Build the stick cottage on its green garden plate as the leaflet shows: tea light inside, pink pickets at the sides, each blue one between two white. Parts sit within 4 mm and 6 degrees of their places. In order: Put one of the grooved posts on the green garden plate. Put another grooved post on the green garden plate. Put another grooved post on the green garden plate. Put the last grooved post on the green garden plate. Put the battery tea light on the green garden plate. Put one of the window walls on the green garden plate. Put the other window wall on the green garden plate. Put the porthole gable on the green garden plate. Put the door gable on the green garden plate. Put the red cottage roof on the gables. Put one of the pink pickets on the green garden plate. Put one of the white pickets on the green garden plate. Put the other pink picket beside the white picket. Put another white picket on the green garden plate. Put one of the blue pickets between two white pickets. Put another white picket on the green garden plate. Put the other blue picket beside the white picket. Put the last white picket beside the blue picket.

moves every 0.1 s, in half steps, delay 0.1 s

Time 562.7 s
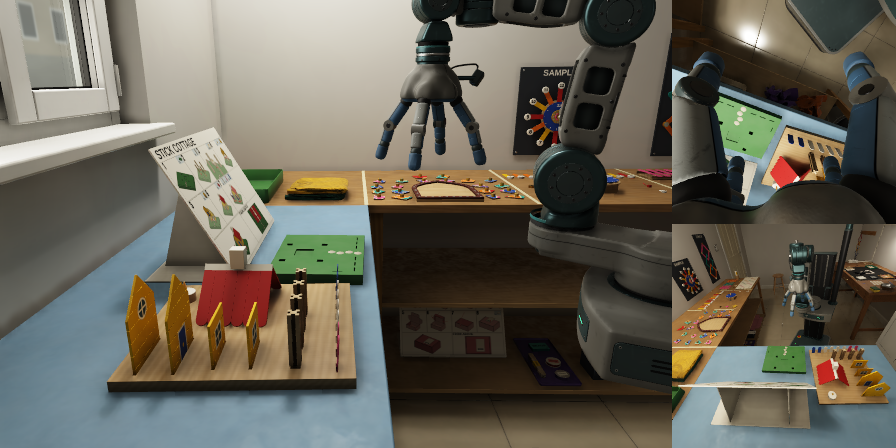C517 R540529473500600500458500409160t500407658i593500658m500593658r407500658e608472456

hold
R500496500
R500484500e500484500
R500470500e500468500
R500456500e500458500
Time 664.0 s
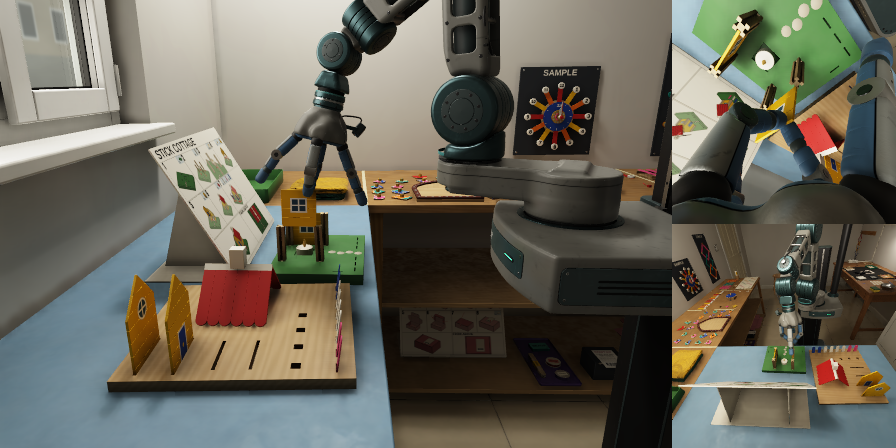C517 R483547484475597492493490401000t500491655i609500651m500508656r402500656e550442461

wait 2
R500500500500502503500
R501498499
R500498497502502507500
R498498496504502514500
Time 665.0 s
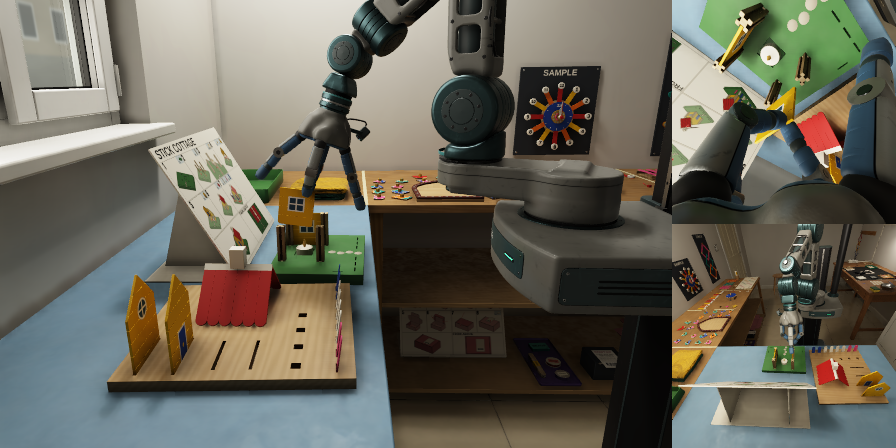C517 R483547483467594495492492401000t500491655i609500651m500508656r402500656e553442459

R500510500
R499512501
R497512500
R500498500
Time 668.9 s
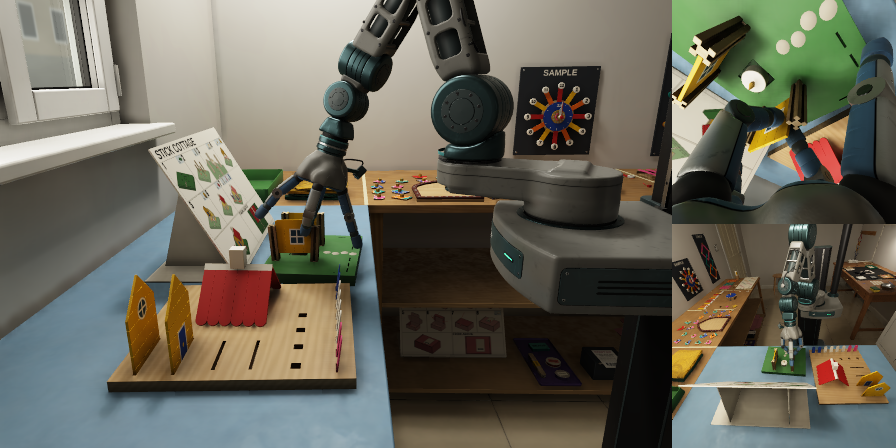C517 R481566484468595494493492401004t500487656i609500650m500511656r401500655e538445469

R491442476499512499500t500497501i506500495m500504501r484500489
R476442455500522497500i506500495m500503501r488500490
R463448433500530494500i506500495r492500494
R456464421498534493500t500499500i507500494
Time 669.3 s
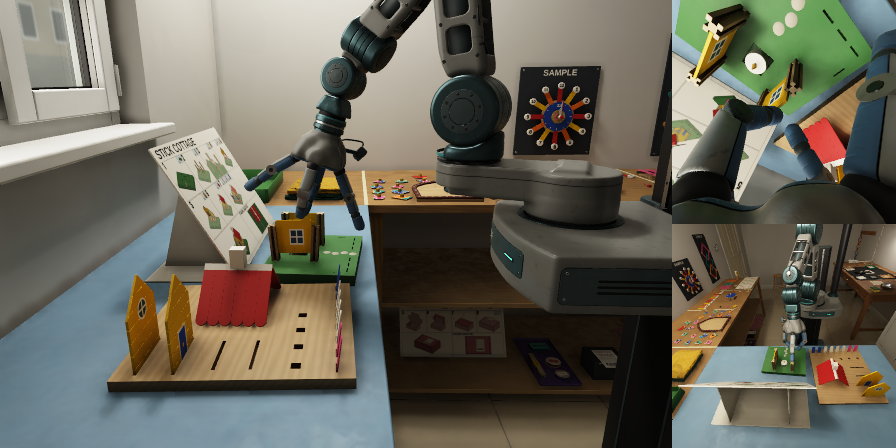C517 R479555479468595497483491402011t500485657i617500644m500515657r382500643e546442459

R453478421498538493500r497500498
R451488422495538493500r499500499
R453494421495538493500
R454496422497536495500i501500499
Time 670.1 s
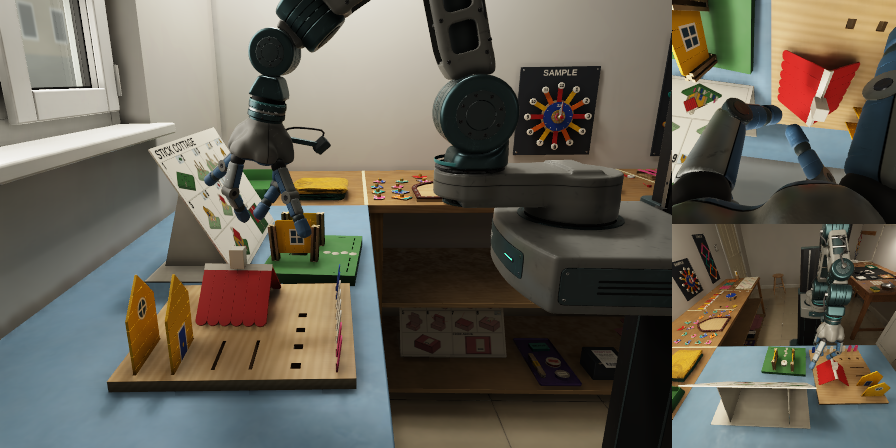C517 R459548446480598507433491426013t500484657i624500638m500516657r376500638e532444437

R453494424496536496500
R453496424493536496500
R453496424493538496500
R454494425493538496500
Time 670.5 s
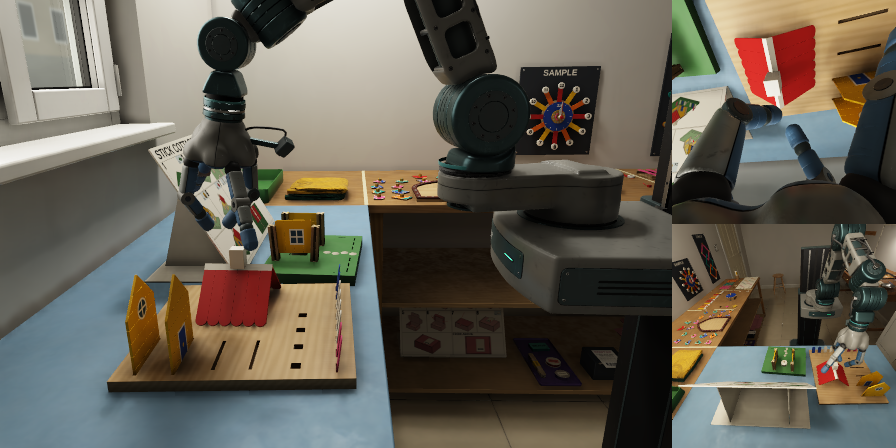C517 R449547429485599508415491448013t500484657i624500638m500516657r376500638e521448428

R453494424491536498500
R453496424491536498500
R453498426491536498500
R456500429491534498500
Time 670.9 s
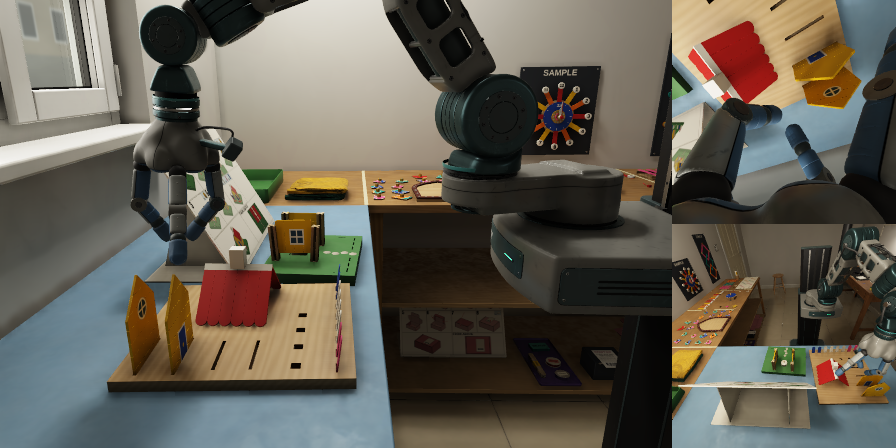C517 R439546413490599506404492474013t500484657i624500638m500516657r376500638e511455419

R458504436491532498500
R469506451493524499500
R480508469496514502500
R491504486
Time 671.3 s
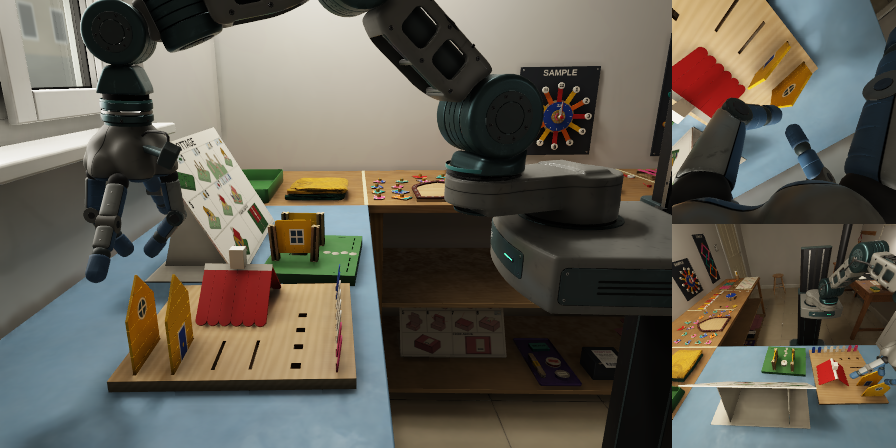C517 R430547399494600502400494498013t500484657i624500638m500516657r376500638e503464413

R497500497499502501500
hold
hold
R503500508499504499500t500499500m500501500
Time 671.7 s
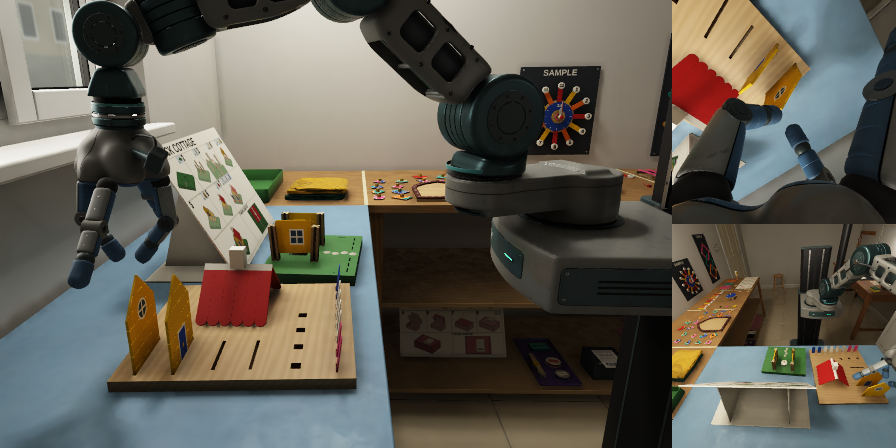C517 R429547397493600502400493501013t500484657i624500638m500516657r376500638e502465412

R510500519497510500500
R518500537494518500500
R527500551493528499500
R531502562492532501500
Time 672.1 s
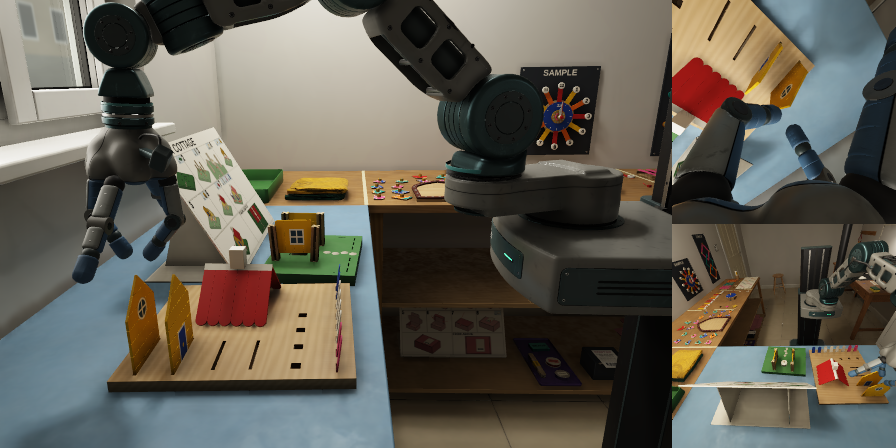C517 R431547401493600500401493508015t500483657i624500638m500517657r376500638e504462415

R534502565492534501500
R535502566490536499500
R534504567490536499500
R534504567490536502500
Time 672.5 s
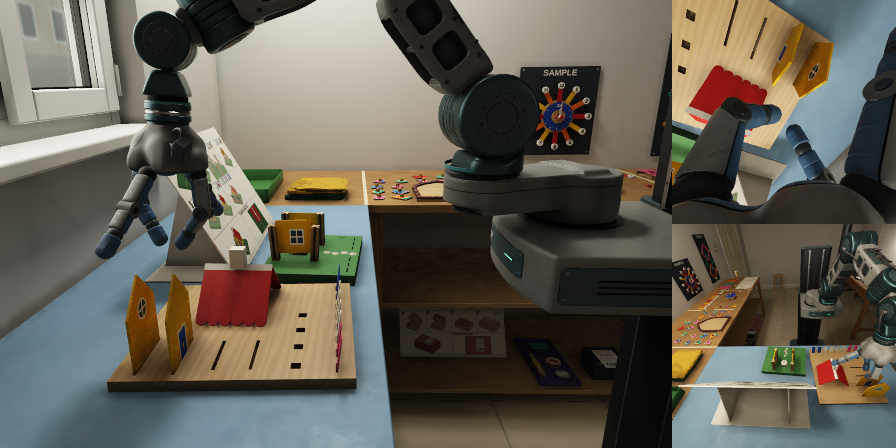C517 R437548413492600496405494530015t500483657i624500638m500517657r376500638e510456423

R535504566492536503500
R535504566492536503500
R534506567493534502500
R535506566492534503500
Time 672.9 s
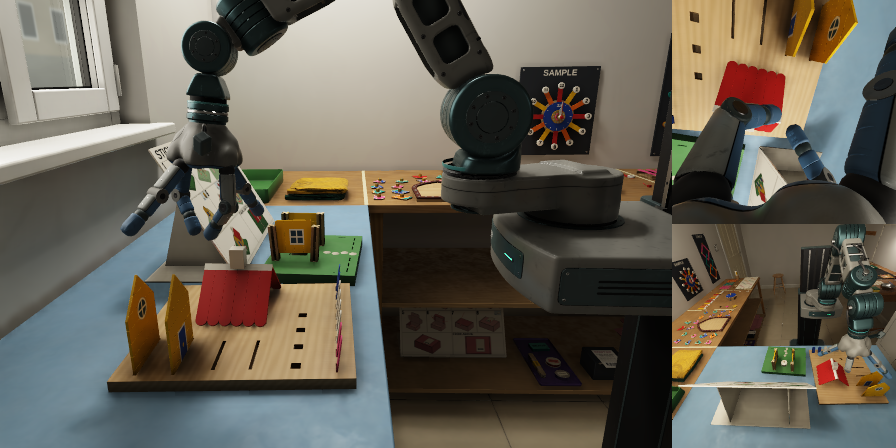C517 R445549427488599492417495555015t500483657i624500638m500517657r376500638e517450431

R535506566493536505500
R535506566493536505500
R534506567493536505500
R535508569493536505500
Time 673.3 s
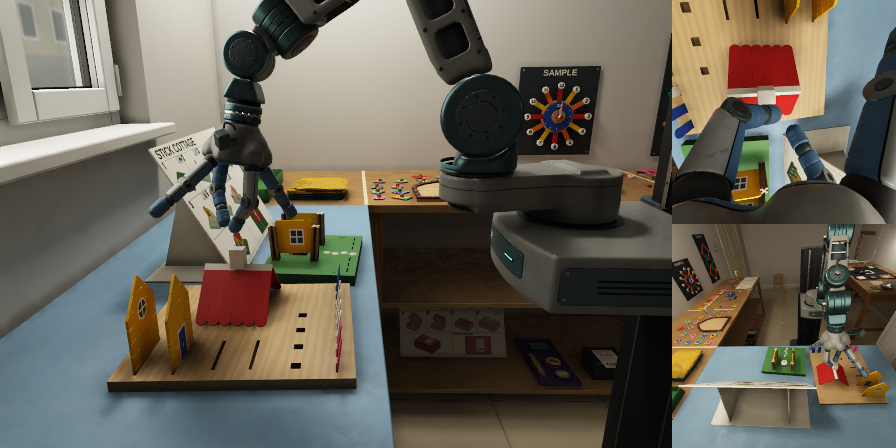C517 R453550443482598490437496578015t500483657i624500638m500517657r376500638e524447437

R535508566495534506500
R535506566496534507500
R535506566496536507500
R535506566496536507500e522496511
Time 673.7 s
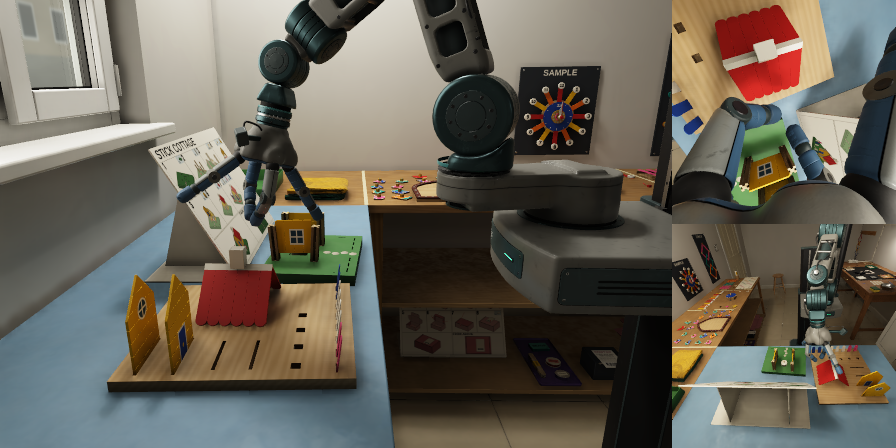C517 R461552457474596491460497591015t500483657i624500638m500517657r376500638e530445442

R535506566496536507500
R535508566496536507500
R535508566498534509500
R532514560499532507500
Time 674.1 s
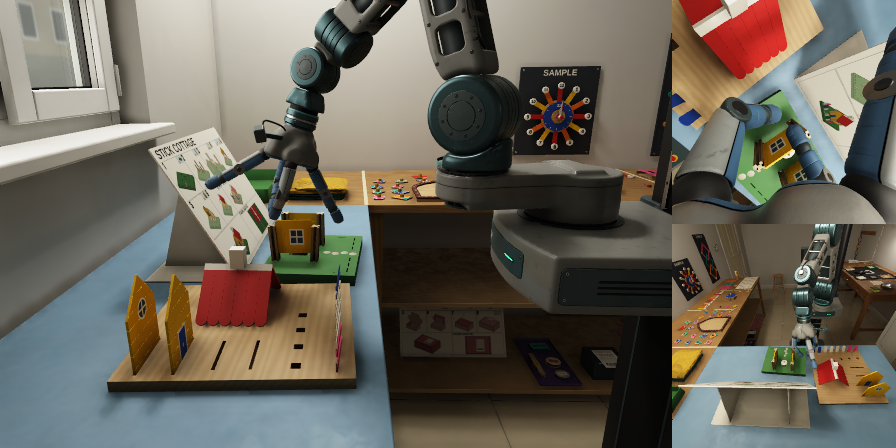C517 R468553471467594496486499599015t500483657i624500638m500517657r376500638e535444445

R529520552499530507500
R522520538499524504500
R516516525500516503500
hold
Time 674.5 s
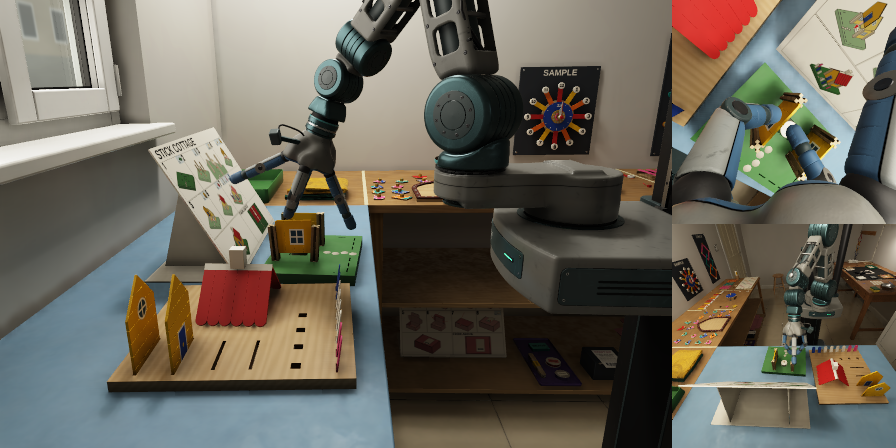C517 R474557483462592503508500600015t500483657i624500638m500517657r376500638e536444449

R501502501
hold
hold
R501510499500500503500
R501522499499500504500
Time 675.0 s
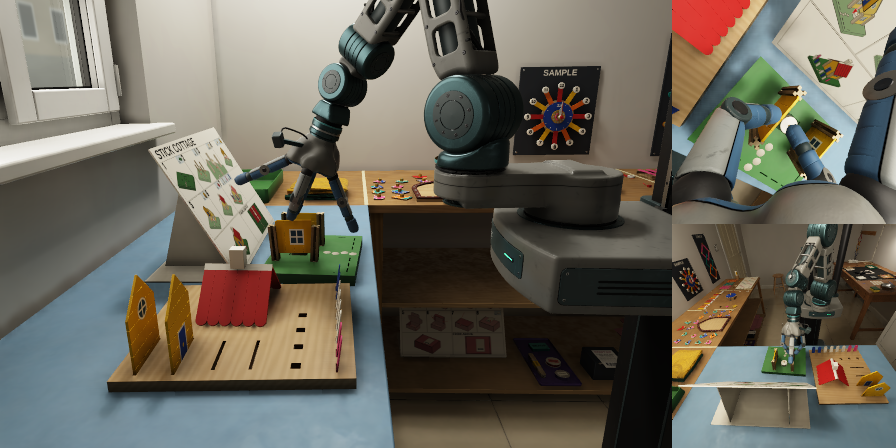C517 R475558484462592504511500599015t500483657i624500638m500517657r376500638e536444450

R501532501
R501538501
R500536500501500501500
R500526500
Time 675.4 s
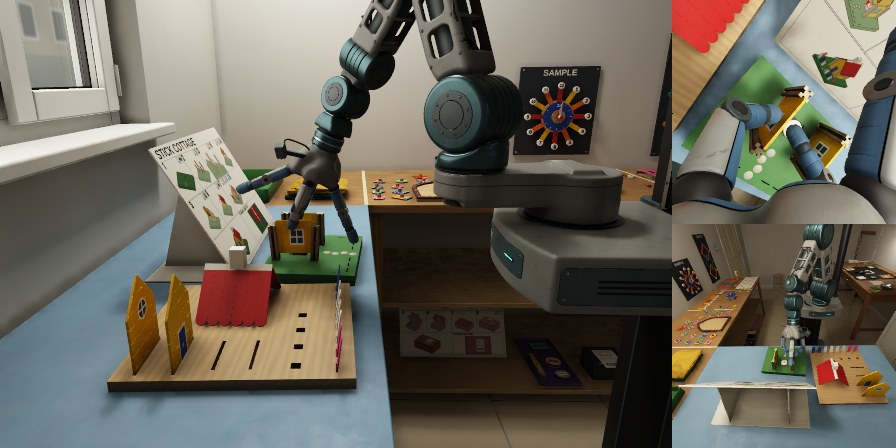C517 R475564484460592504511500599015t500483657i624500638m500517657r376500638e533446454

R501514499
hold
R500500500
Rt500504500m500495500
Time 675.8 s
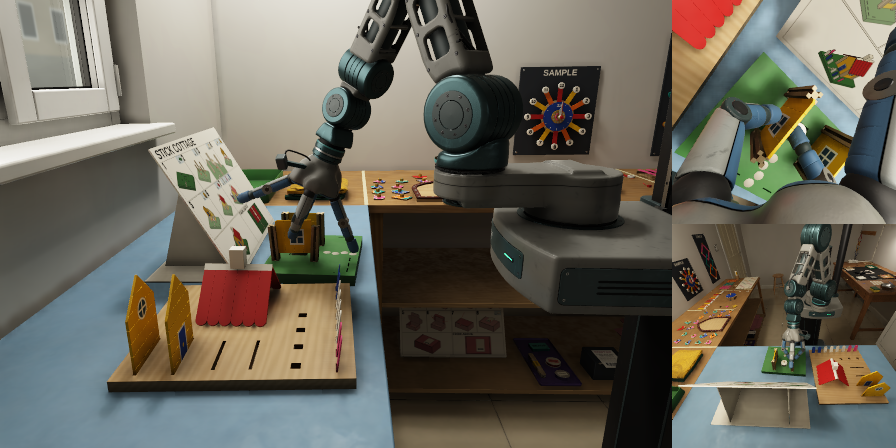C517 R475568484459591504511500599015t500483657i624500638m500517657r376500638e531447457

hold
Rt500504500
Rt500505500m500495500
Rm500495500
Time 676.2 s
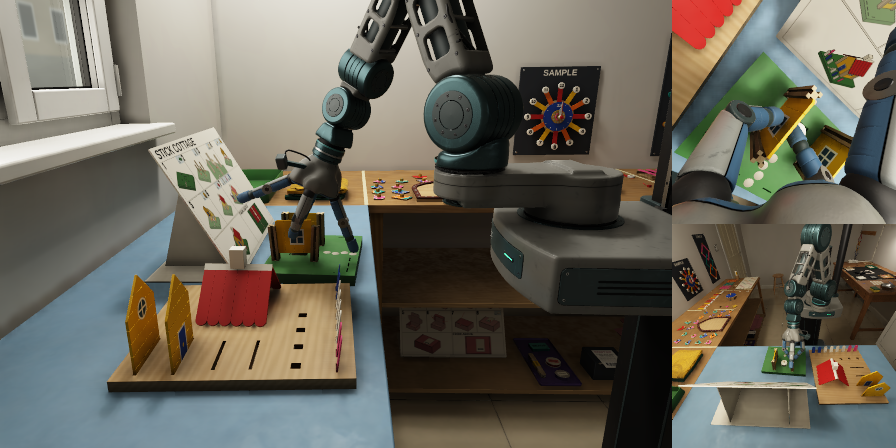C517 R475568484459591505511500599006t500487657i624500638m500512657r376500638e531447457

Rt500505500m500495500
Rt500501500m500499500
R500498500t500507496i499500501m500489493r501500501
R500496500t500514491i496500504m500478485r504500504
R500494500t500519487i493500506m500471479r507500506
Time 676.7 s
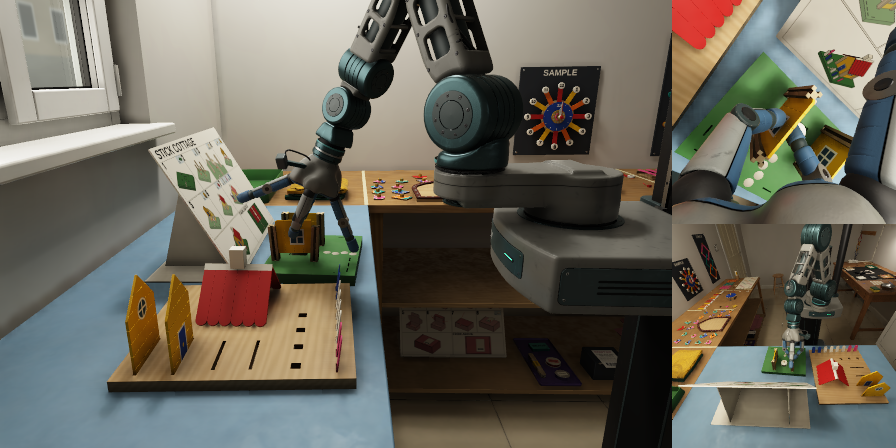C517 R475568484459591504511500599000t500490658i624500638m500509658r376500638e531447457

R500494500t500517488i493500506m500473480r507500506
R500492500t500517489i493500506m500473480r507500506
R500492500i493500505r507500505
R500490500i493500505m500473481r507500505
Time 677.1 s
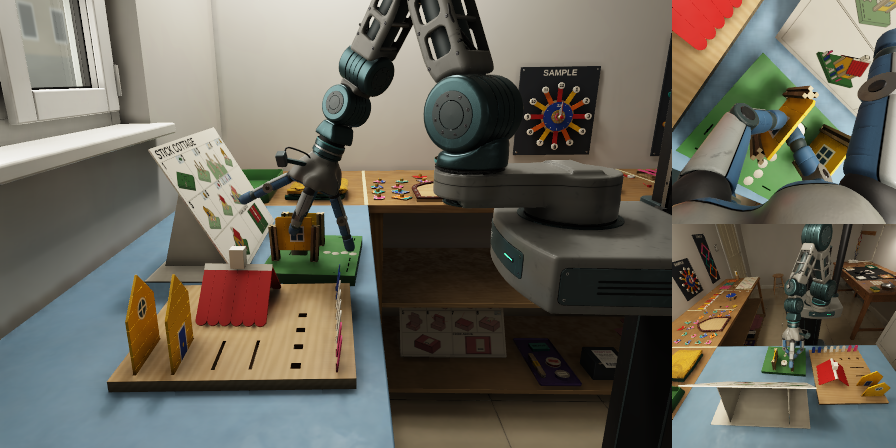C517 R475566484459591505511500599000t500491656i617500645m500508656r383500645e532447456

R500490500
Ri493500504r507500504
R500498500
Ri494500504r506500504
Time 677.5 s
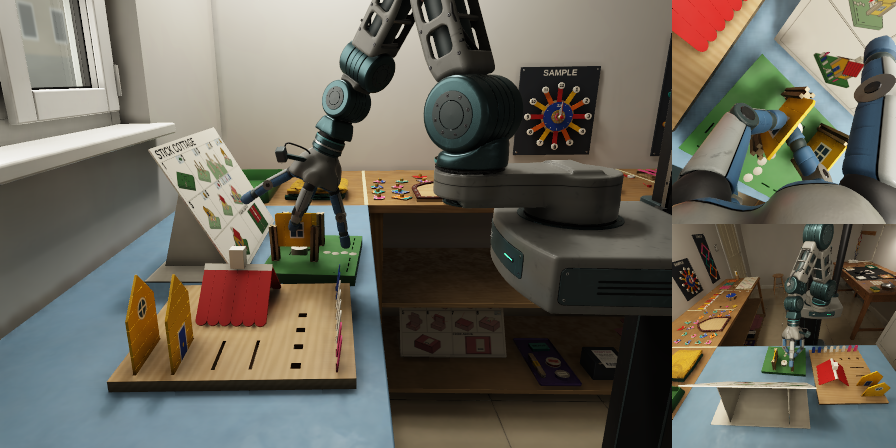C517 R475564484459591505511500599000t500491656i609500650m500508656r390500650e533446455

Ri494500503r506500504
R500498500
R500488500i498500501r501500500
R500476500i497500501r498500499
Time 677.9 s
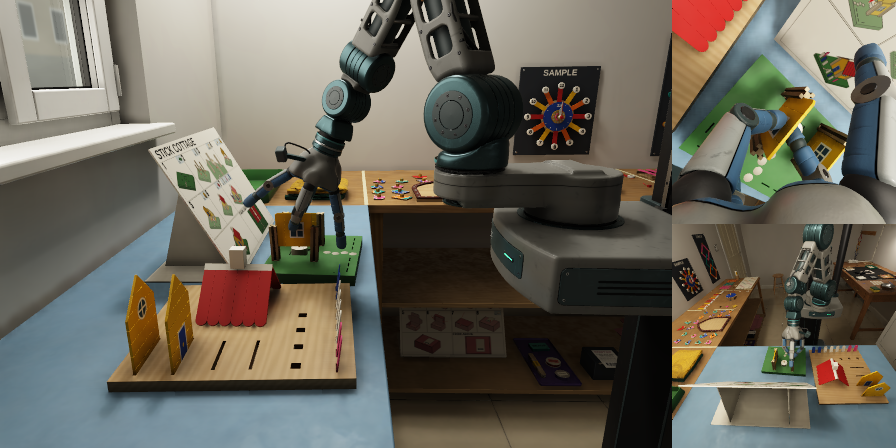C517 R475564484459591505511500599000t500491656i602500654m500508656r398500654e533446454

R500462500i496500502r498500499
R500450500r501500500
R501444501r499500499
R502446504500496497500
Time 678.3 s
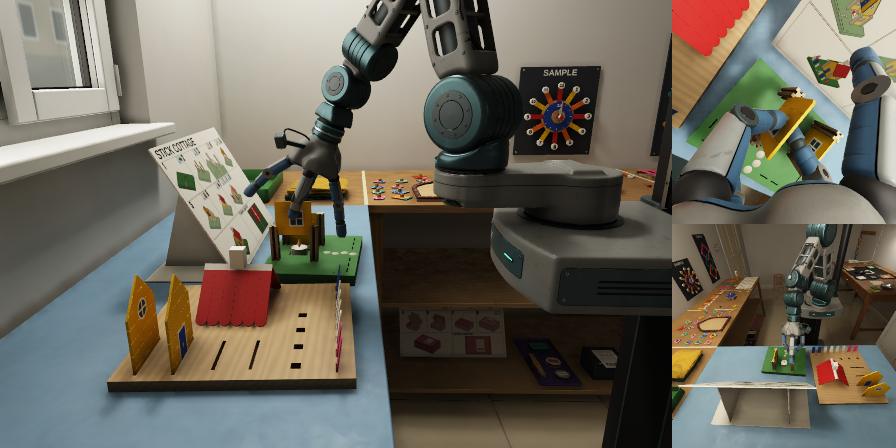C517 R475557484459591505511500599000t500491656i598500656m500508656r397500654e538444449

R506452514500486494500r502500501
R510462525498476490500
R516476533499470489500
R518488537501466487500
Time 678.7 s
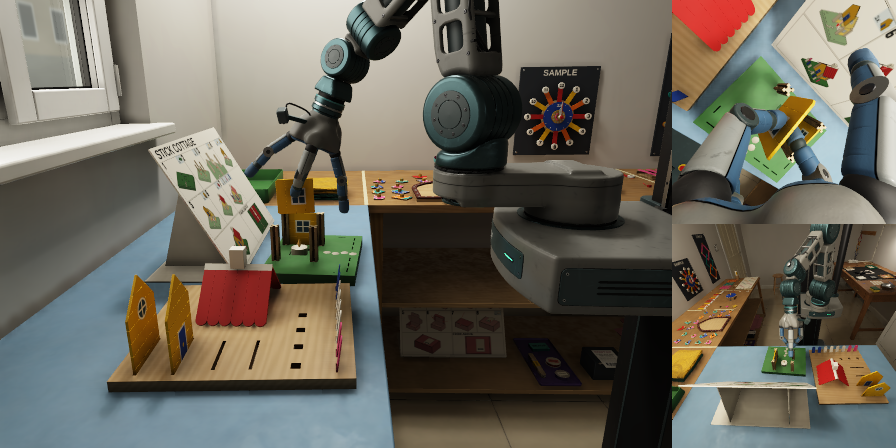C517 R477547486462592502504500600000t500491656i597500656m500508656r397500653e542442447

R519494536502464486500
R519498539503464484500
R518500537503466484500
R518500534503466487500
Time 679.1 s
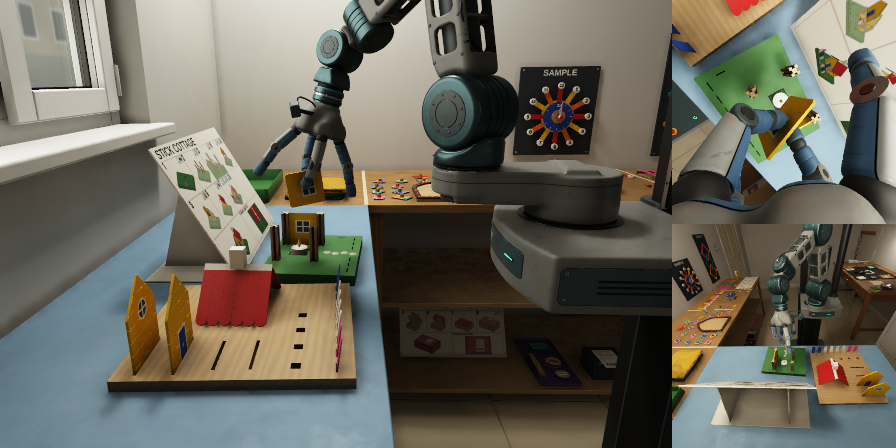C517 R481545493472596494478500598000t500491656i597500656m500508656r399500655e540443455

R518502534505464488500
R519502536506464487500
R519502536508466488500
R519502536508466488500
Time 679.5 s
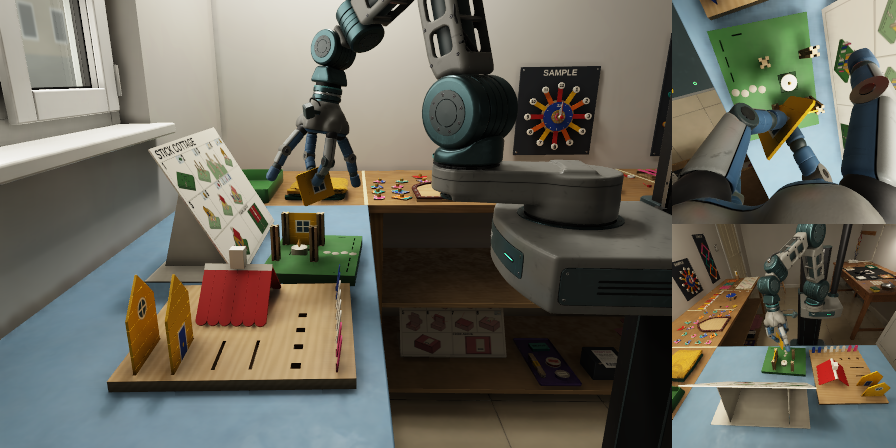C517 R486545502485599491450500587000t500491656i597500656m500508656r399500655e538445462

R520502534509466490500
R519504536511466488500
R520508534512464489500
R520512534511464491500
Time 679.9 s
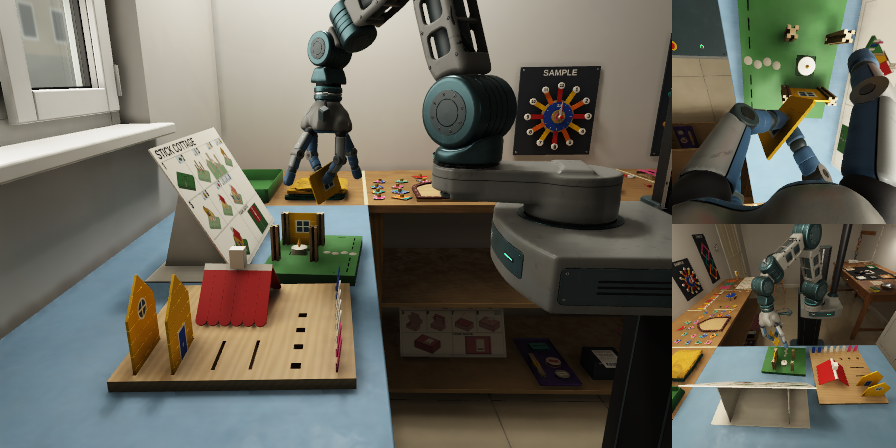C517 R491546509495600495430500571000t500491656i597500656m500508656r399500655e536446466

R519520533511466491500
R519528533512466492500
R520534531514466494500
R520538531514464494500
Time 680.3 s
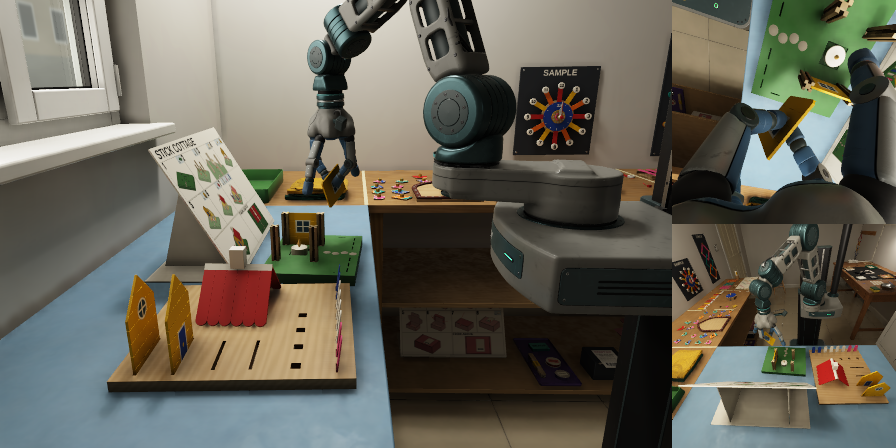C517 R494549516501600502415500553000t500491656i597500656m500508656r399500655e534447469

R519544530514464494500
R519548533514466496500
R519546530514470496500
R514542526513474498500
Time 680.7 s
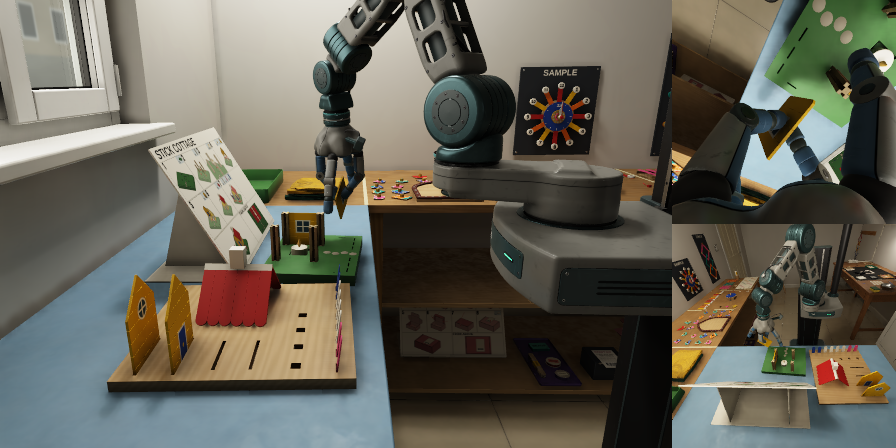C517 R499559524504599513404500526000t500491656i597500656m500508656r399500655e532448473

R508532518508482499500
R506520511506488500500
R503508505
hold
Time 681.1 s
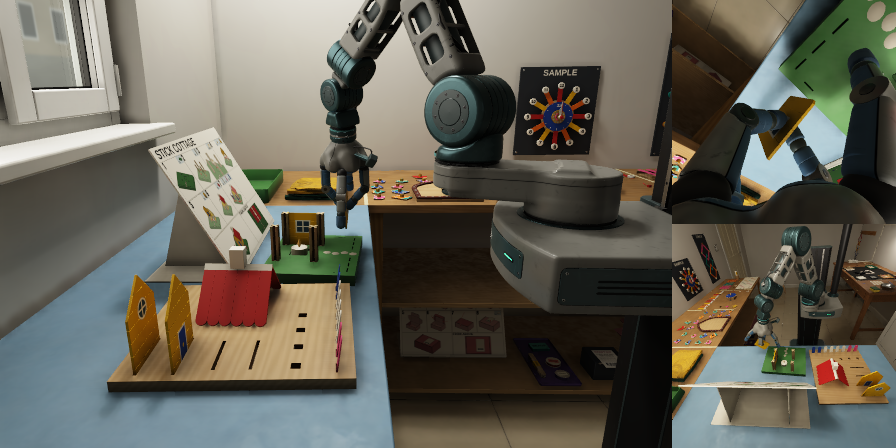C517 R502566529503598520401500512000t500491656i597500656m500508656r399500655e531450477

hold
R498508496t500515491m500475482r502500501
R498518493t500513493m500478485
R498520493t500511494m500480487
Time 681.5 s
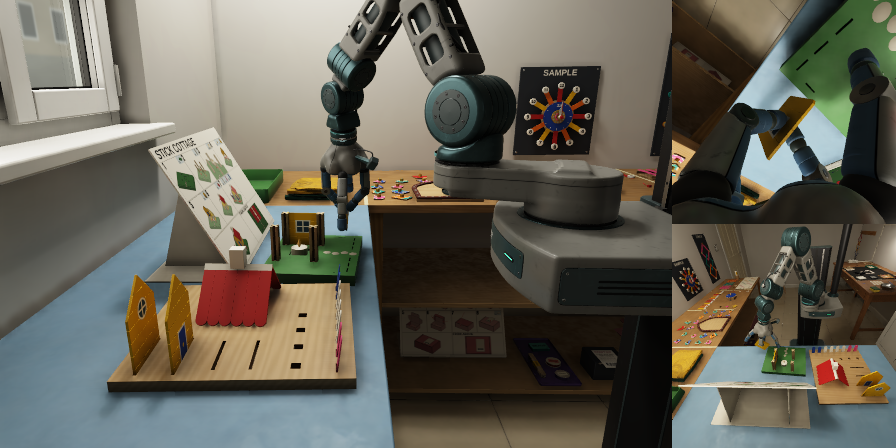C517 R502568528503598521401500511000t500491656i597500656m500508656r400500655e530450477

R498516493t500510495m500482489
R499508492497500500500t500509495m500484490
R499502489493500502500m500485491
R501498487490500502500
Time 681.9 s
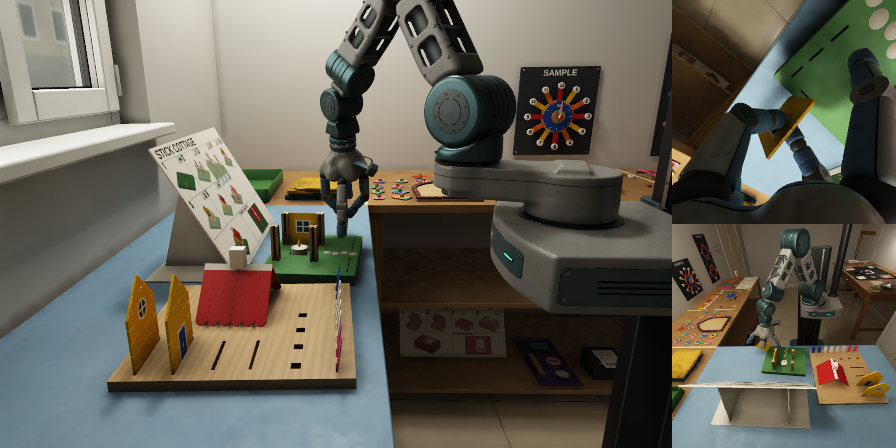C517 R501571527503598520401500511000t500491657i597500656m500508657r401500655e529451478

R499498486490500502500t500508496m500486492
R498500485490500502500
R499502486489500501500
R499502486489500501500
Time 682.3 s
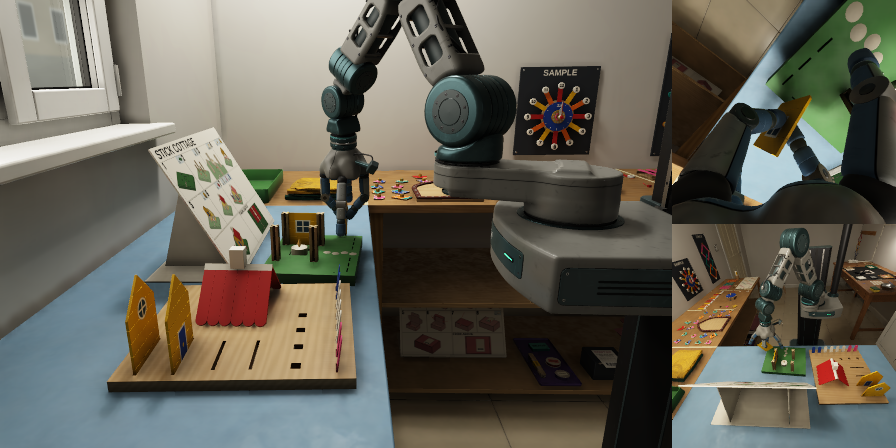C517 R501570523501599512401500511000t500490657i597500656m500508657r401500655e530451479

R499502486489500501500m500487492
R499504486489500501500
R501506487489500501500
R498506487489500501500
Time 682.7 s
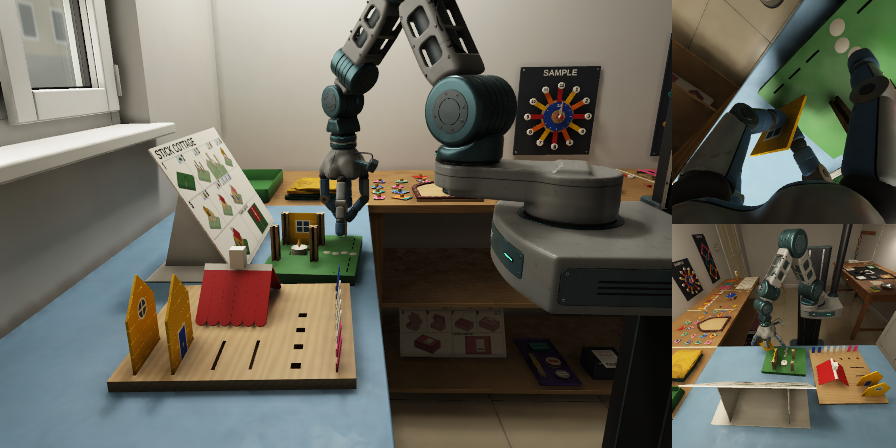C517 R501571520501600504401500511000t500490657i597500656m500508657r401500655e530451480

R499506489489500501500
R498508490490500502500
R499506492493500502500
R500504494494500500500
